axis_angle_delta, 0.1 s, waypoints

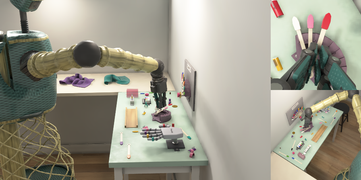R 714 -477 69, 16 5 -99, 28 -96 0, 8. Camera -6 -1924 677, 35 89 -31, 93 -37 -2

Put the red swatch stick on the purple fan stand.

position: -0.2 -0.1 0.0; rotation: 0.29 -0.96 0.01 4.8; gripper: 0.5
